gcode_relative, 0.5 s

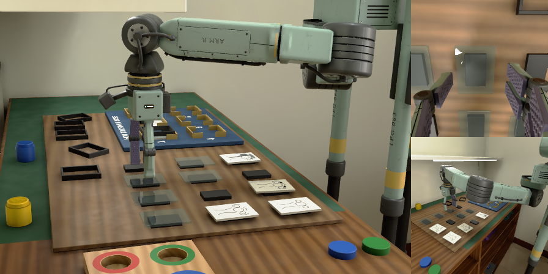R 702 192 852, 0 -1 -100, 0 -100 1, 70. Base. Camera 899 1250 1209, -28 -92 -27, -96 28 2

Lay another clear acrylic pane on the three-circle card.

G91 G1 X0.9 Y5.6 Z-3.4 A0.3 B0.0 C0.0 S70.2
